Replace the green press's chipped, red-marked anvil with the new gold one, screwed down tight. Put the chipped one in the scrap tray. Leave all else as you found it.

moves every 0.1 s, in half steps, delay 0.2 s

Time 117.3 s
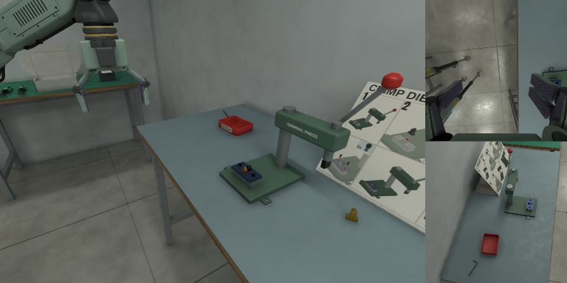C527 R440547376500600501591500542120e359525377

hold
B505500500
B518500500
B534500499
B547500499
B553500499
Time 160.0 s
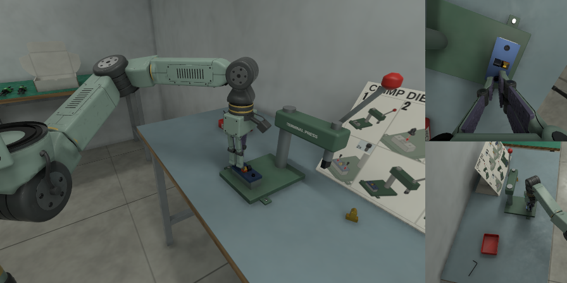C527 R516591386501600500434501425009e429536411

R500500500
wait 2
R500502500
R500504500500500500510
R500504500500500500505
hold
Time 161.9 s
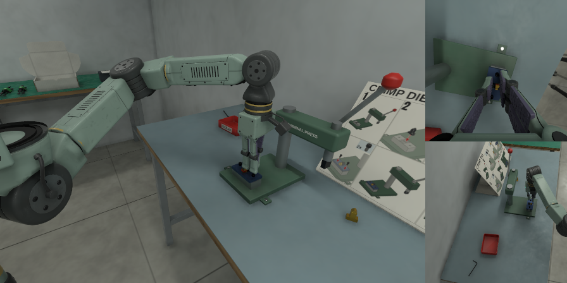C527 R524587373500600500427500431014e441538408

R500518500
hold
hold
R500500500500500500486
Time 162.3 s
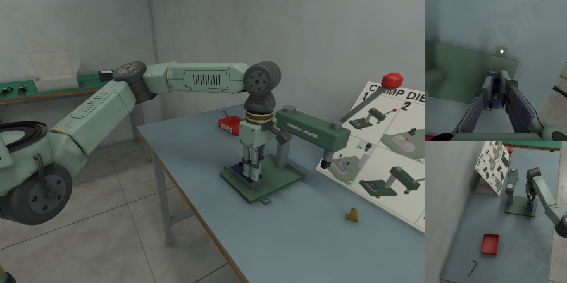C527 R525592373500600500427500432014e442540408

hold
hold
hold
hold
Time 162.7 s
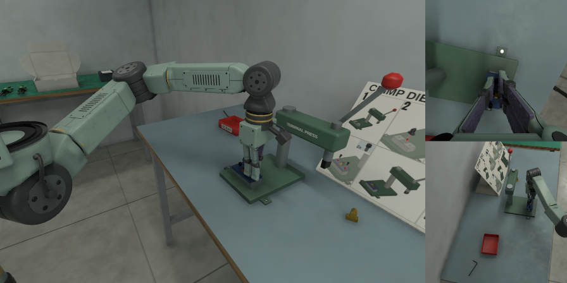C527 R525592373501600500427500432007e442540408

hold
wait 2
R500500500500456500500
R499500502500412500500
R499500502500394500500e497494498
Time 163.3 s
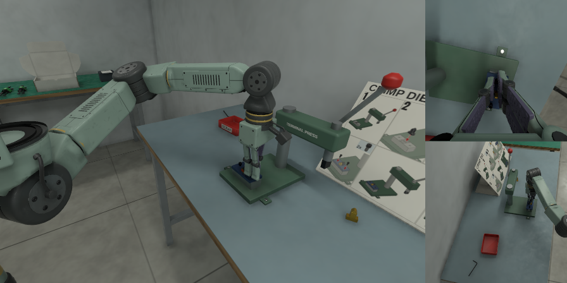C527 R525592373501600500427500432006e442540408

R497500500500390500500
R498500499499390502500e502504501
R498500499500390500500e502510504
R498500499500390500500
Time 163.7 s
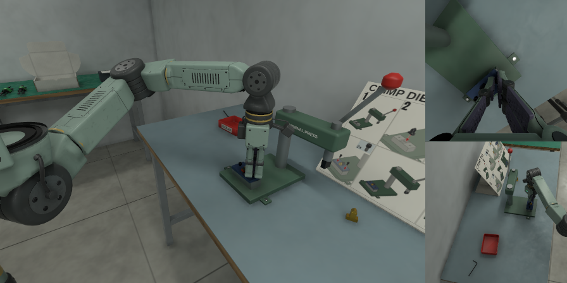C527 R525592373501600500490500401005e441537407

R498500499498392499500e499502502
R498500499498390499500e499502502
R498500499500390500500e500494497
R500500500500392500500e500502500
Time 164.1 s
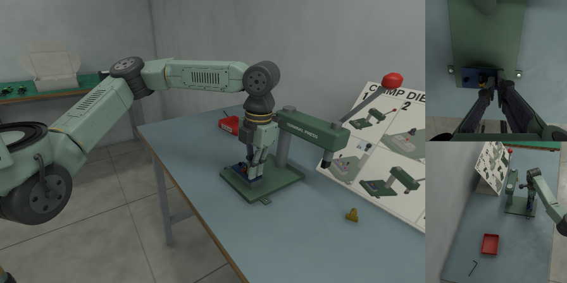C527 R524592373500600500565500424005e441538408

R500500500500392500500
R501500498498390499500e502504501
R501500498498398499500e503508502
R500500500500436500500
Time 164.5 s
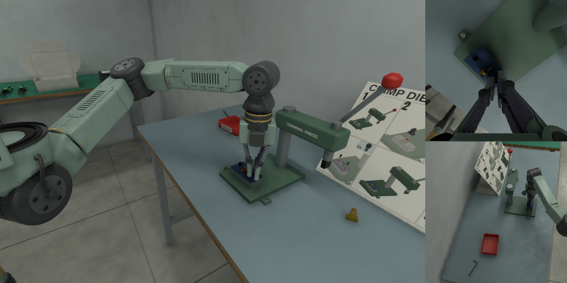C527 R524592372500600500600500495005e441537407

hold
hold
R500500500500500500500
R500500500500500500510
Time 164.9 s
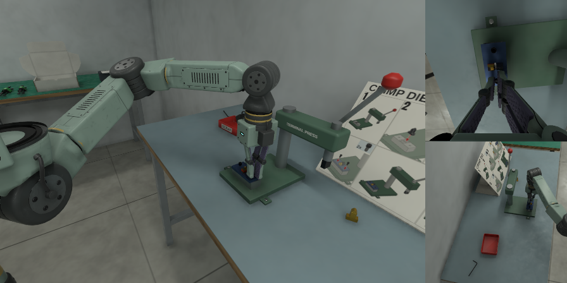C527 R524592372500600500591500542005e441537408

R500500500500500500508
hold
hold
R500500500500508500500
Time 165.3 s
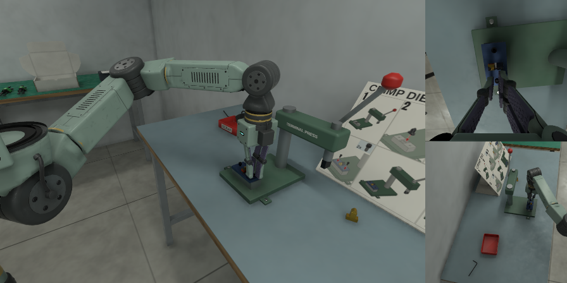C527 R524591372500600500591500542012e441537408

R500500500500546500500
R502500501500588500500
R502500501500608500500
R499500502500614500500
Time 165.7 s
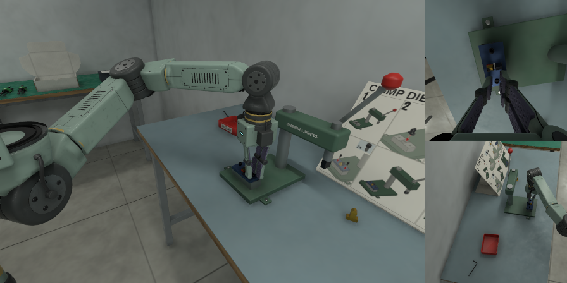C527 R524592372500600500596500529014e441538408

R499500502500612500500e510534507
R502500501502614501500
R502502501502612501500
R500502500500612500500e500500500
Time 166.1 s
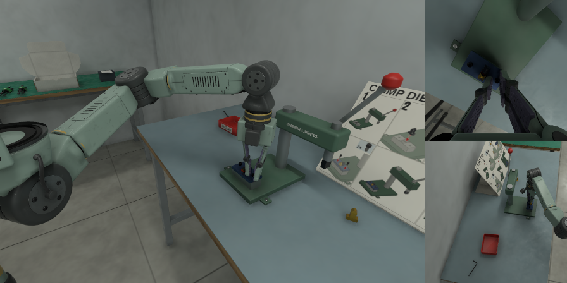C527 R524591373500600500586499449014e443545410

R501500498500614500500
R500498500501610498500
R500500500500610500500e498494499
R500500500500612500492
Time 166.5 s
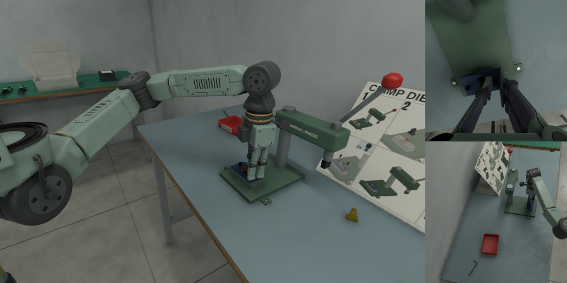C527 R525592373500600500520500402014e444547410

R501500498500614500500
R501502498500598500500e501496498
R502500501500522500500e490462493
R499500502500436500500
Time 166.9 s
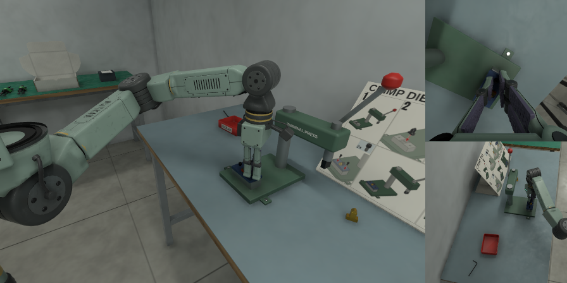C527 R525592373500600500442500419009e444549410

R499500502500394500500e493478495
R499500502500386500500
R498500499500390500500
R498500499500386500500
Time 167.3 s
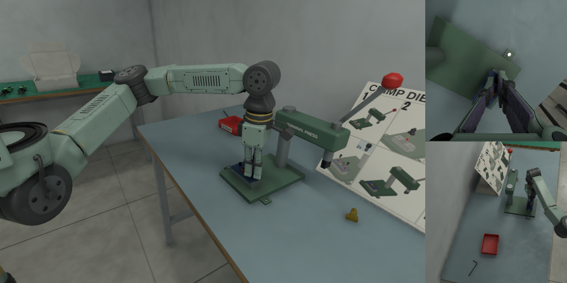C527 R525592373501600500463500407006e443542409

R498500499500386500500e495478494
R498500499500388500500e497498500
R498500499500388500500e502512504
R498500499498388499500
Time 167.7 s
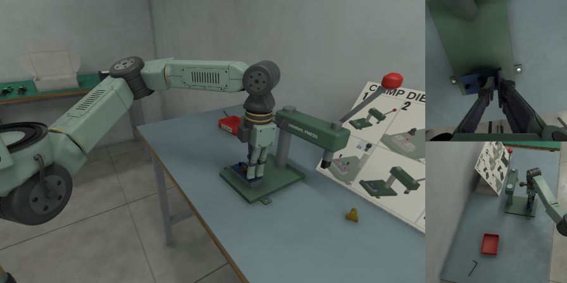C527 R525592373500600500544500410006e441537407

R498500499498386499500e500498500
R498500499500386500500e502502501
R501500498499388502500e504498498
R501500498500402500508e504508501
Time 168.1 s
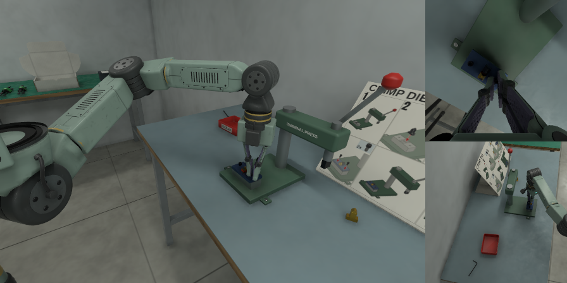C527 R524591373501600500596499472006e441537408

R500500500500478500500
R500502500500562500500
R500500503500604500500e507536510
R502500501500612500500
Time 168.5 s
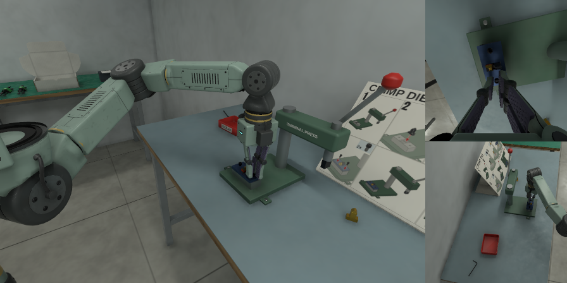C527 R524591372500600500596499528013e442539408

R502500501500614500500
R500500500502614501500
R500500500502614501500e504508501
R502502501500614500500e501496498
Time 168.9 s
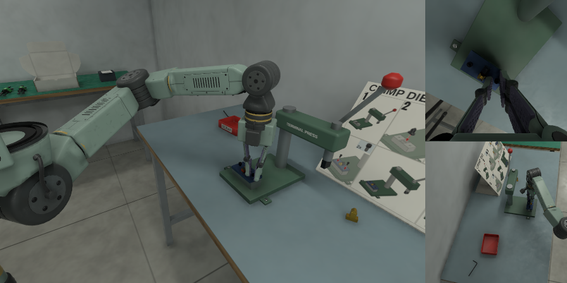C527 R525591373500600500587499450014e443546410

R502500501500612500500
R500500500500612500500e500500500
R500500500500614500500e498494499
R500500500501614498492
